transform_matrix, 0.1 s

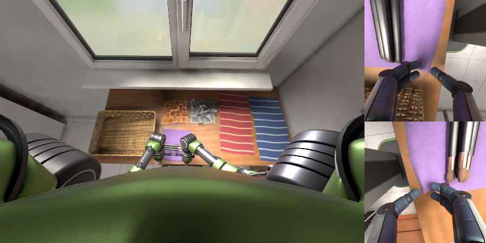R 193 -32 37, 0 0 -100, 100 -8 0, 21, tips 0 -20 145, 12 18 147, -12 18 147. L 205 147 37, 0 1 -100, -100 8 0, 20, tips 0 19 146, 12 -18 147, -12 -18 146. Base. Head 0 69. Camera 87 0 1027, 36 0 -93, 0 -100 0
right matrix: 0.076 0.997 -0.002 0.193 0.997 -0.076 -0.004 -0.032 -0.004 -0.001 -1.000 0.037; gripper: 0.021; thumb: 0.000 -0.020 0.145; index: 0.012 0.018 0.147; middle: -0.012 0.018 0.147
left matrix: -0.079 -0.997 0.003 0.205 -0.997 0.079 0.006 0.147 -0.006 -0.002 -1.000 0.037; gripper: 0.020; thumb: 0.000 0.019 0.146; index: 0.012 -0.018 0.147; middle: -0.012 -0.018 0.146
base: 0.000 0.000 0.000
head: -0.001 1.200

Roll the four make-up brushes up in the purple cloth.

right matrix: 0.076 0.997 -0.002 0.193 0.997 -0.076 -0.004 -0.032 -0.004 -0.001 -1.000 0.035; gripper: 0.018; thumb: 0.000 -0.018 0.145; index: 0.012 0.015 0.146; middle: -0.012 0.016 0.146
left matrix: -0.079 -0.997 0.003 0.205 -0.997 0.079 0.006 0.147 -0.006 -0.002 -1.000 0.035; gripper: 0.014; thumb: 0.000 0.013 0.144; index: 0.012 -0.014 0.145; middle: -0.012 -0.015 0.145
